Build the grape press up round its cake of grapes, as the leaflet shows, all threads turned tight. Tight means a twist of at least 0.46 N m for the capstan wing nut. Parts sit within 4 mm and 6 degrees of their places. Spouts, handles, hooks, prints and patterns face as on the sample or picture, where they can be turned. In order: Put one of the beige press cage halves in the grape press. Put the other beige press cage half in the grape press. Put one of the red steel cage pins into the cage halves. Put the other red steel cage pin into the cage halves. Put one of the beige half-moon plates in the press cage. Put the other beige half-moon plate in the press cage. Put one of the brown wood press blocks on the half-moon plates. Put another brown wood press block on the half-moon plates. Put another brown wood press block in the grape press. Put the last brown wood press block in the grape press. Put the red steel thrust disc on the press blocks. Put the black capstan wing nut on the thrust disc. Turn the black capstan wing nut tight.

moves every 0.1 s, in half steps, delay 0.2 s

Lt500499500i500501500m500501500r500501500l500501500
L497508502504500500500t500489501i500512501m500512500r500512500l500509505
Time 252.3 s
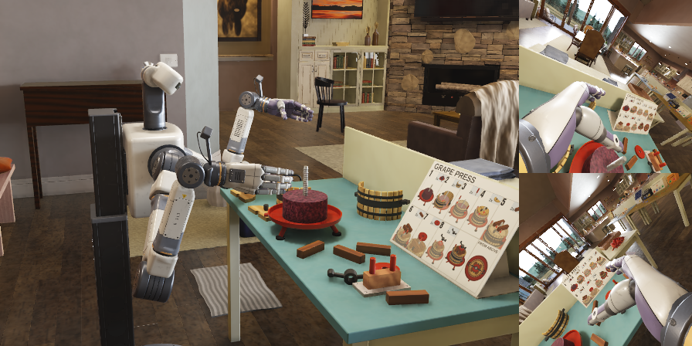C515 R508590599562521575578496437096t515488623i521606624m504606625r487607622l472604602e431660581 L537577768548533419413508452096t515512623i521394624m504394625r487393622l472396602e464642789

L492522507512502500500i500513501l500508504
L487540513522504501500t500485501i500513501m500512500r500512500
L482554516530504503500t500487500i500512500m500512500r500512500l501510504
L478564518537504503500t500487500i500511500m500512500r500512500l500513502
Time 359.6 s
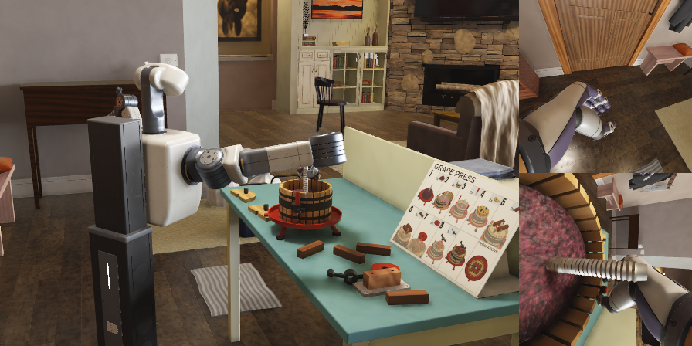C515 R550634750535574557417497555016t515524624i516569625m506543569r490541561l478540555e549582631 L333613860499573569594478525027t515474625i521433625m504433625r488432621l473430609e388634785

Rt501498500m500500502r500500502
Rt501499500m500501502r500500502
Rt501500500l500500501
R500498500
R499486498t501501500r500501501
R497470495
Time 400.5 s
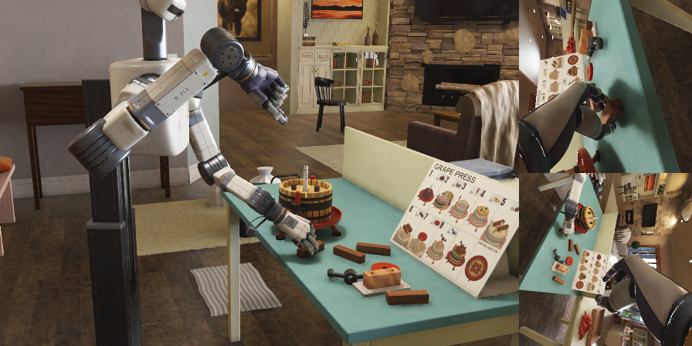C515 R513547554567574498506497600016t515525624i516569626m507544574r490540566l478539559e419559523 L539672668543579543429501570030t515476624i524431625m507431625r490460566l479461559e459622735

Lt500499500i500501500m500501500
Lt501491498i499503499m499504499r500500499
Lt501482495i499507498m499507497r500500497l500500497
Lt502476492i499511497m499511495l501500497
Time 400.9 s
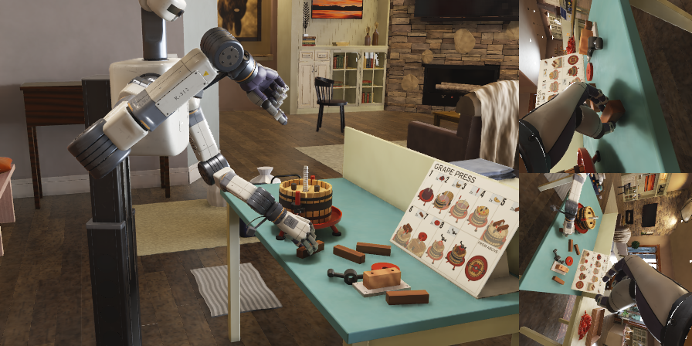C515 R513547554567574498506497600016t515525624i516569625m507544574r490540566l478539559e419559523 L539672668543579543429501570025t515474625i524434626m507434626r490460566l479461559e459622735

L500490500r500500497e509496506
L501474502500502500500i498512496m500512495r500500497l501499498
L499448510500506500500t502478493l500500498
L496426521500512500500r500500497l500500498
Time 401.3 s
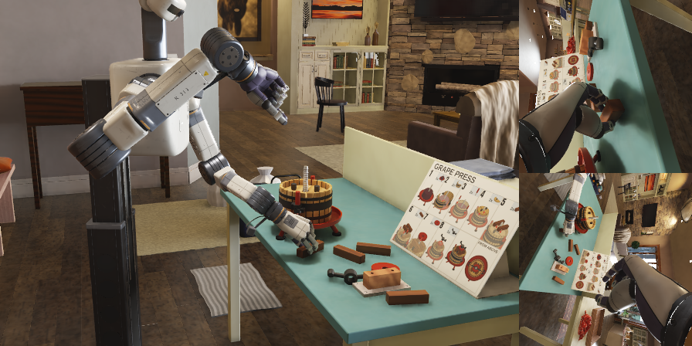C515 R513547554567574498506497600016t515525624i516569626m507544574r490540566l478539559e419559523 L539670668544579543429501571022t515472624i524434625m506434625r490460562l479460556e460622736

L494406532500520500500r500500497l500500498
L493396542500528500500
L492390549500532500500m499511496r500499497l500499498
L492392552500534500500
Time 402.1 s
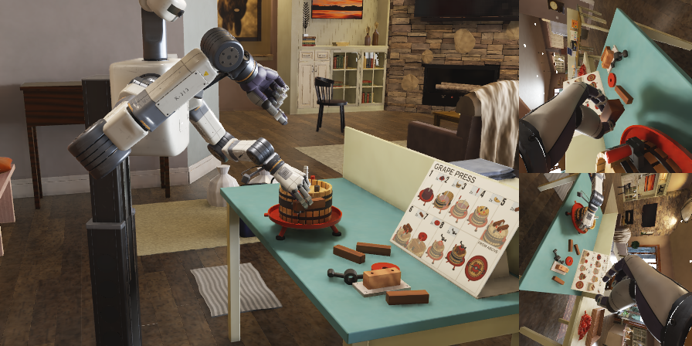C515 R513547554567574498506497600016t515525624i516569625m507544574r490540566l478539559e419559523 L537632684557579524460501592022t515472624i523435625m506435625r490459557l478459552e467602769

L492434563500542500500t501477493r500498499
L492450563500542500500
L492466563500542500500
L493482565498540501500
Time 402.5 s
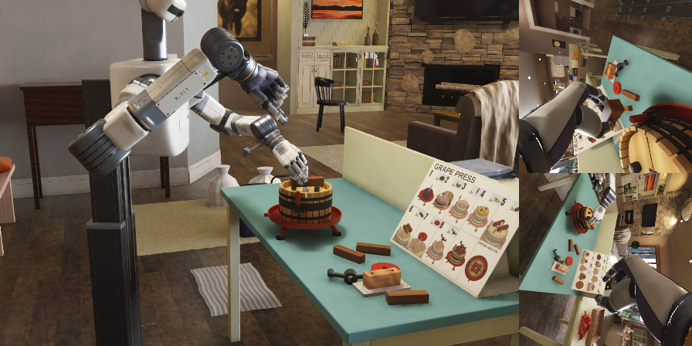C515 R513547554567574498506497600016t515525624i516569625m507544574r490540566l478539559e419559523 L535618696561579507488500599022t515472624i523435625m506434625r490457556l478458551e465581788

L495494566498540501500
L497506565500540500500
L497520560500536500500
L500538554497532499500
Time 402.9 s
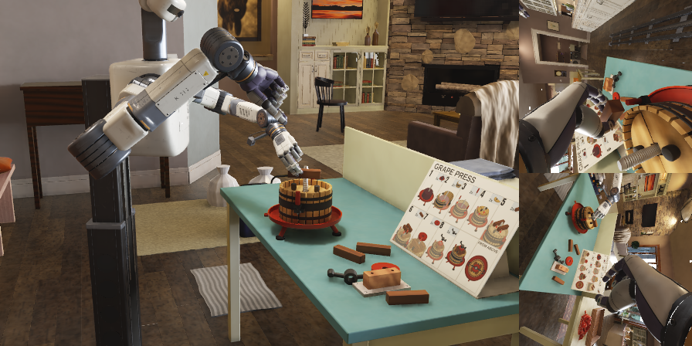C515 R513547554567574498506497600016t515525624i516569625m507544574r490540566l478539559e419559523 L533616708561579490516500599022t515472624i523435625m506434625r490457556l478458551e458565797

L501548544498522501500
L503548528500512500500
L504534514
L500518504
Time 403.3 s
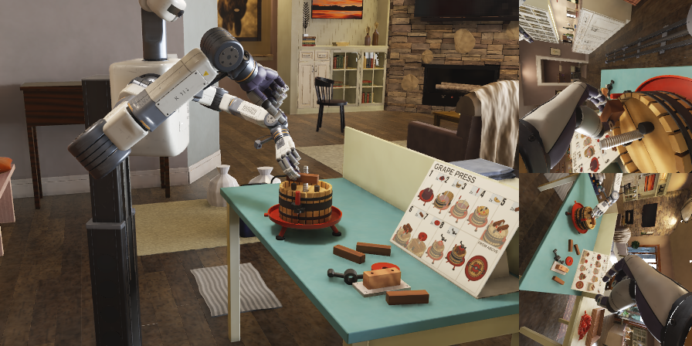C515 R513547554567574498506497600016t515525624i516569626m507544574r490540566l478539559e419559523 L533624717558579480532501595022t515472624i523435625m506434625r490457556l478458551e455565798

hold
hold
hold
hold
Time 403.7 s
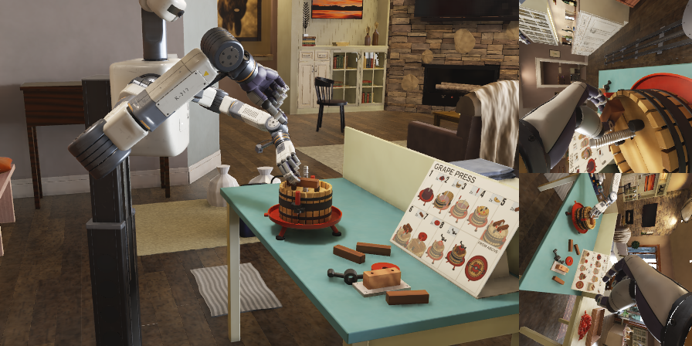C515 R513547554567574498506497600016t515525624i516569626m507544574r490540566l478539559e419559523 L533627717558579480532500595022t515472624i523435625m506434625r490457556l478458551e455566798

L502510503
L503520505497498499500
L501528506496498498500
L501530506
L500526504499498498500
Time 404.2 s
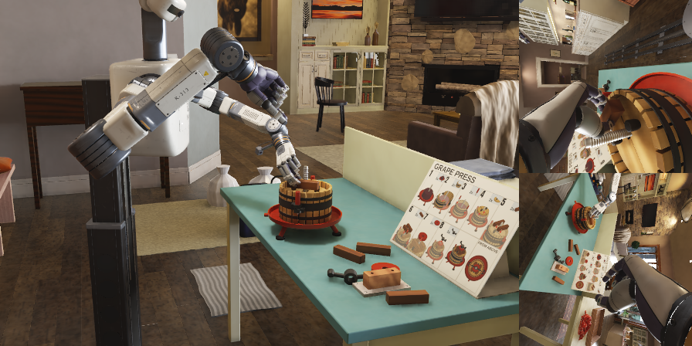C515 R513547554567574498506497600016t515525624i516569625m507544574r490540566l478539559e419559523 L534630718559578479531502595022t515472624i523435625m506434625r490457556l478458551e454568797

L501520502
hold
hold
hold
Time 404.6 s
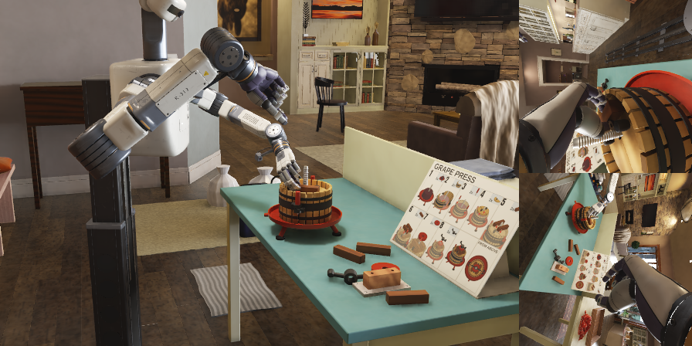C515 R513547554567574498506497600016t515525624i516569625m507544574r490540566l478539559e419559523 L534634718560578479531502595022t514472624i523435625m506434625r490457556l478458551e454569797

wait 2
Lt501488497i500505499m500506498
Lt501500500i500501500m500501500
Lt500502500i500498500m500498500
Lt500504500i500496500m500496500
Li500496500
Lm500497500
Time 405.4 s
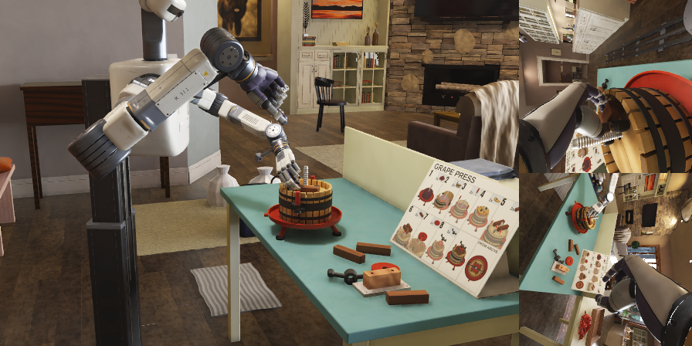C515 R513547554567574498506497600016t515525624i516569626m507544574r490540566l478539559e419559523 L534634718560578479531502595028t514475625i523433625m507432626r490457556l478458551e454569797

Li500499500r500502504l500501501
Lr500501503l501502505
L498492501r500502507l500501504
L495476503r500500504l500501503
L492454502r500500504l500500502
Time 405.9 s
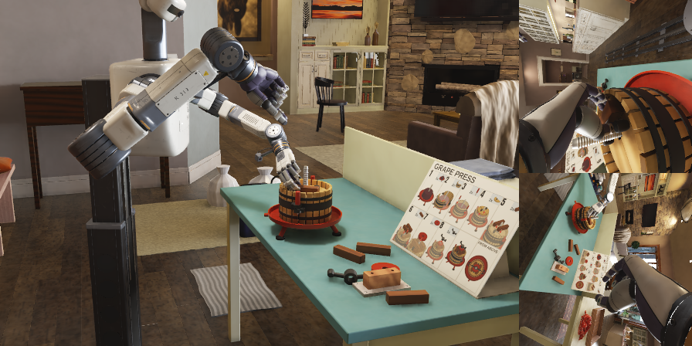C515 R513547554567574498506497600016t515525624i516569626m507544574r490540566l478539559e419559523 L534634718560578479531502595032t514477625i523430625m507429626r490458559l478460554e454569797

L489434504r500500502
L490420503r500500502l500500502
L495412503r500500502
L498420501r500500502l500500502
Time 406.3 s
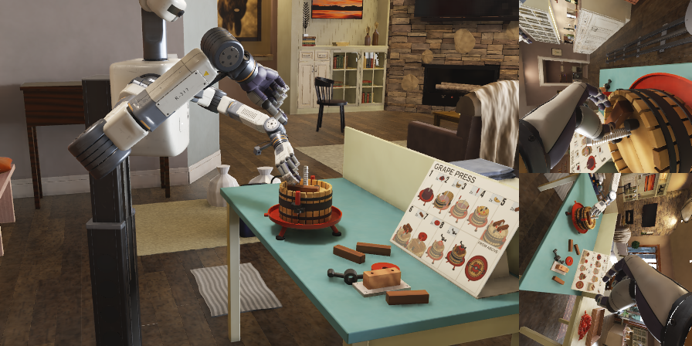C515 R513547554567574498506497600016t515525624i516569625m507544574r490540566l478539559e419559523 L532624719560578480530502595032t514477625i523430625m507429626r490459564l478460557e451563799

L500438500r500501501l501500501
L501462497t501500500r500501501l501500501
hold
Ll500501501
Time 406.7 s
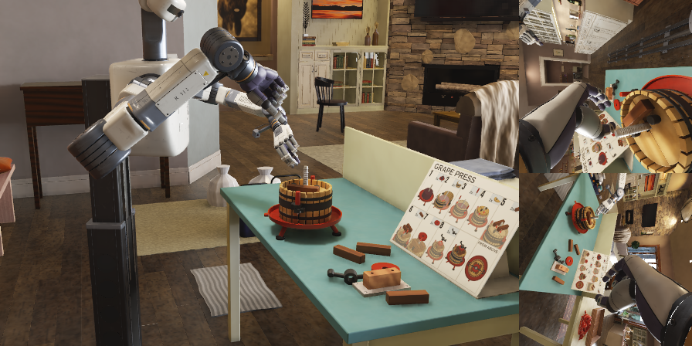C515 R513547554567574498506497600016t515525624i516569625m507544574r490540566l478539559e419559523 L532609719560578480531502595032t514477625i523430625m507429626r490459566l478460559e450558801

hold
hold
B500500502
B500500508
B500500518
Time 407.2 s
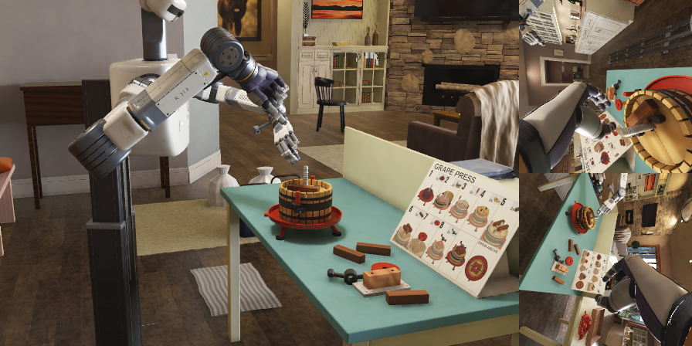C515 R513547554567574498506497600016t515525624i516569626m507544574r490540566l478539559e419559523 L532608719560578480530502595032t515477625i523430625m507429626r490460566l478461560e450558801

L499500503 B500500528
B500500536
B500500544
B500500552
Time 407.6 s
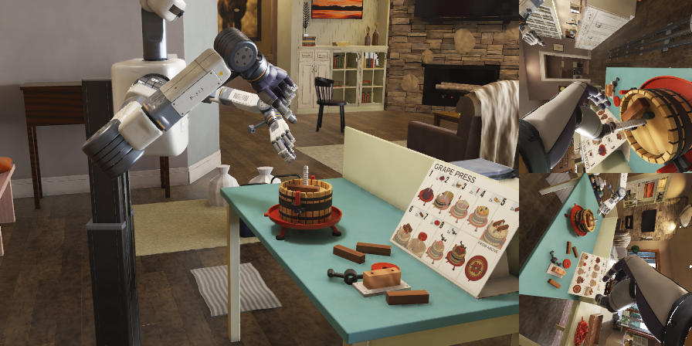C515 R522547562567574503498497600016t515525624i516569626m507544574r490540566l478539559e430559524 L527608729561578484523502597032t515477625i523430625m507429626r490460566l478461560e439558803

B500500559
B500500565
B500500569
B500500574
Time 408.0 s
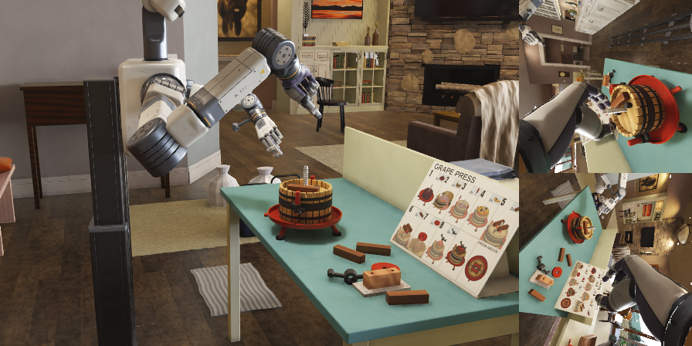C515 R538547583565574515481497598016t515525624i516569625m507544574r490540566l478539559e454559530 L514608748563578495506502600032t515477625i523430625m507429626r490460566l478461560e414558806

B500500577
B500500580
B500500581
B500500579
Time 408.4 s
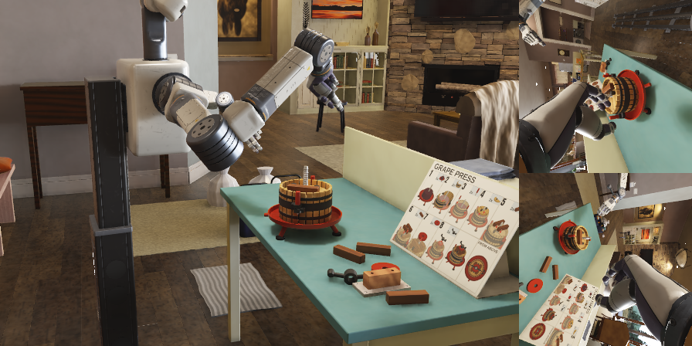C515 R553547615560574530458497591016t515525624i516569625m507544574r490540566l478539559e485558544 L491608770562578510482502598032t515477625i523430625m507429626r490460566l478461560e380558803

B500500579
B500500577
B500500573
B500500570
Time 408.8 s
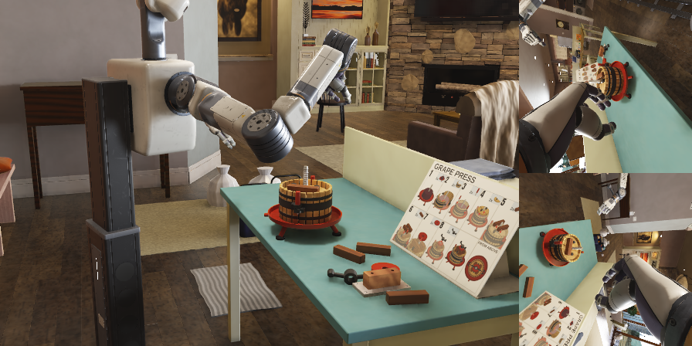C515 R560547651551574543438497578016t515525624i516569626m507544574r490540566l478539559e511558565 L463608786558578524459502591032t515477625i523430625m507429626r490460566l478461560e348558792

B500500564
B500500559
B500500551
B500500543
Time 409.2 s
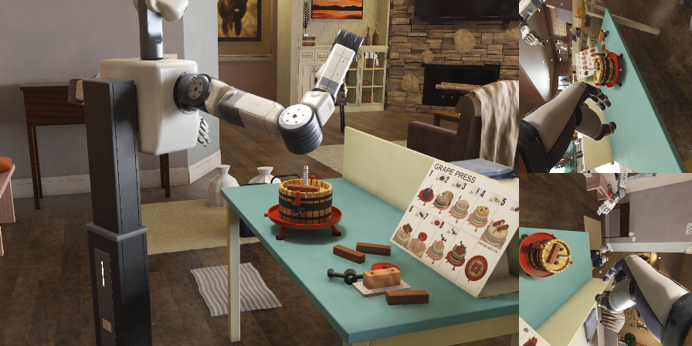C515 R560547681541574553423497564016t515525624i516569625m507544574r490540566l478539559e529558587 L438608794552578536442502581032t515477625i523430625m507429626r490460566l478461560e324558776

B500500534
B500500526
B500500518
B500500509
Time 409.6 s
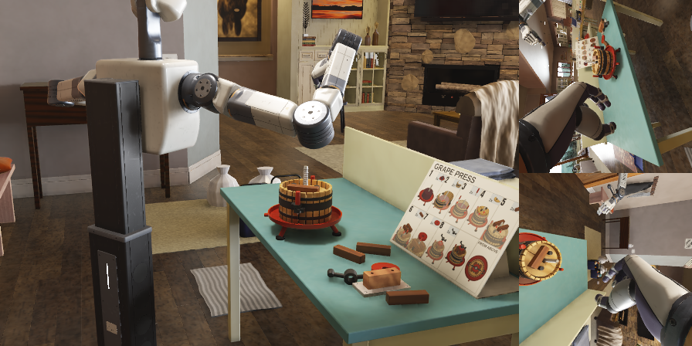C515 R557547697535574557417497555016t515525624i516569625m507544574r490540566l478539559e537559600 L423608796548578541433502574032t515477625i523430625m507429626r490460566l478461560e312558766

hold
hold
hold
hold
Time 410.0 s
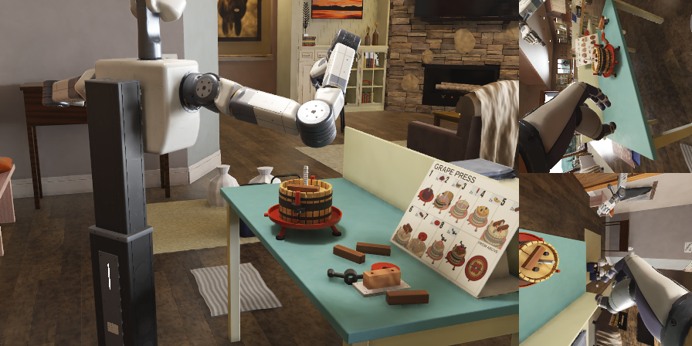C515 R556547699535574558416497554016t515525624i516569625m507544574r490540566l478539559e538559602 L421608796547578542432502573032t515477625i523430625m507429626r490460566l478461560e310558765

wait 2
Rt499495501i500507501m499500506
Rt499483502i502517502m499504524
Rt500471500i505529500m497534546
Rt500469498i505530498m498559543
Rt501478497i506520497m499550526
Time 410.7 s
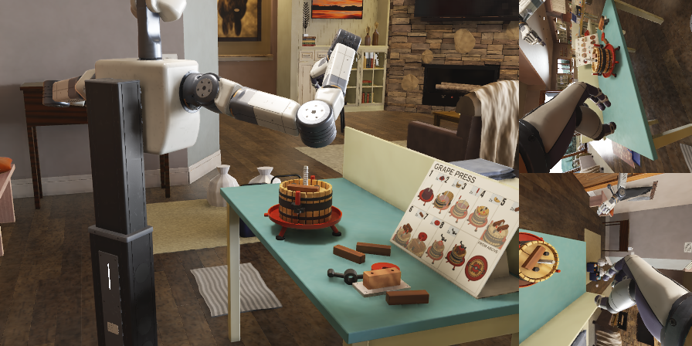C515 R556547699535574558416497554032t515515626i516581627m506544590r490540566l478539559e538559602 L421608796547578542432502573032t515477625i523430625m507429626r490460566l478461560e310558765

Ri504509498m504534505
Rm503513499
Rm502507499
hold
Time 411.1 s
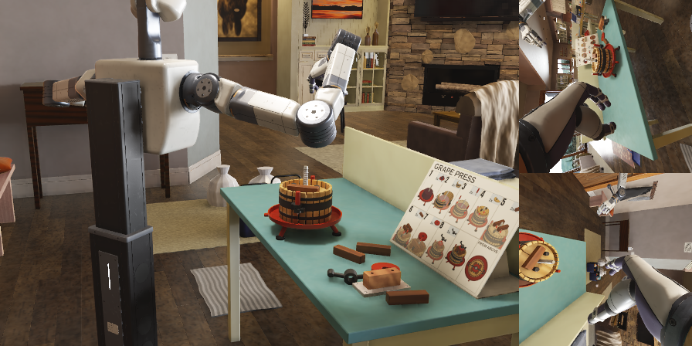C515 R556547699535574558416497554096t515488623i523606624m505602626r490540566l478539559e538559602 L421608796547578542432502573032t515477625i523430625m507429626r490460566l478461560e310558765

hold
R503516498500506500500t499511501i500490501m500493500
R509534492498512501500t499516501i500485501m500488500
R518562487497522502500t500515501i500486501m500488500
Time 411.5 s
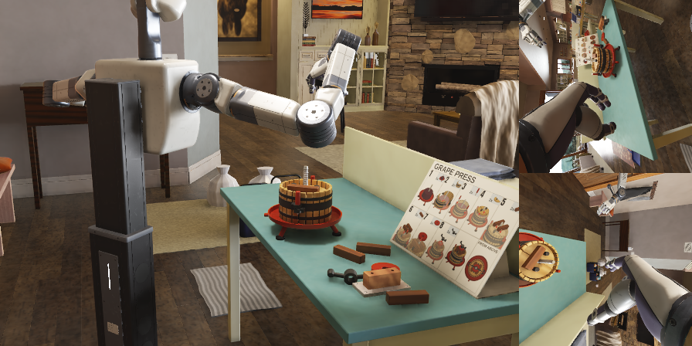C515 R557548699535574557416497555096t515490624i523603625m506605625r490540566l478539559e537560602 L421608796547578542432502573032t515477625i523430625m507429626r490460566l478461560e310558765

R522582482495530503500t500512500i500489500m500488500
R525598480495534503500t500513500i500489500m500488500e456564473
R527604479495536503500t500514500i500490500m500488500e452556471
R529608478496538505500i500489500m500488500
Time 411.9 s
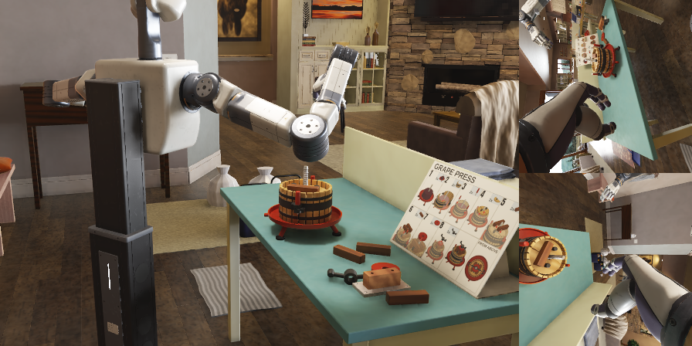C515 R561563696544576548428498569063t515509624i523585626m506588625r490540566l478539559e531570598 L421608796547578542432502573032t515477625i523430625m507429626r490460566l478461560e310558765

R529606478496538505500t500503500i500495500m500494500
R530606480496540505500t500502500i500496500m500495500
R530608480496540505500t500501500m500499500
R530608480496538505500t500507499i500495499m500496499r500500498l500501499
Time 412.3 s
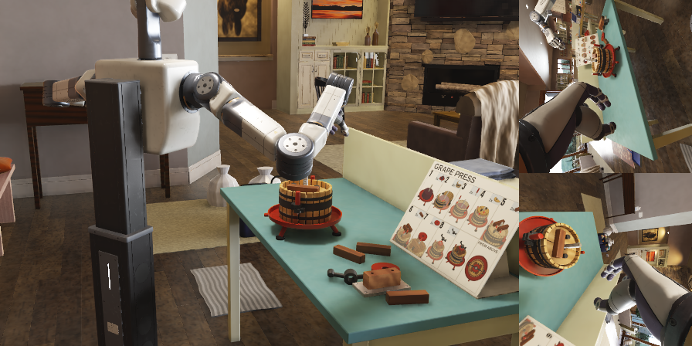C515 R568585691552579532449498586044t515517625i523576626m506578625r490540566l478539559e521581593 L421608796547578542432502573032t515477625i523430625m507429626r490460566l478461560e310558765

R530608480496538505500t500502500i500498500m500498500r500499500l501500500e458528485
R530608480498538504500t500499500i501500500r500500501e464526491
R530608480498538504500i500502500r500500501
R531608479499538505500t500498500
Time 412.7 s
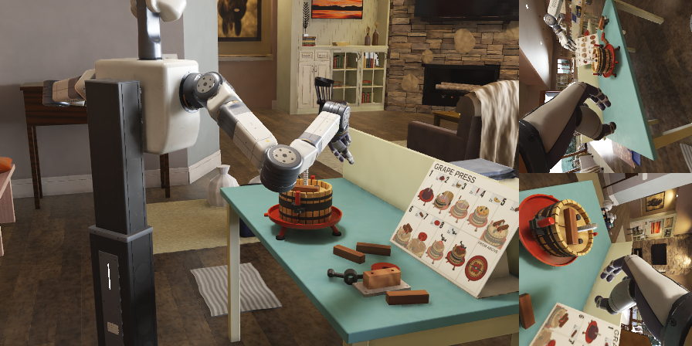C515 R574607686555582516474499597038t515521624i524573625m506575625r490540566l479539559e513587591 L421608796547578542432502573032t515477625i523430625m507429626r490460566l478461560e310558765

R531606479499538505500
R531608479499540505500
R531608479499540505500
R533608480500538507500
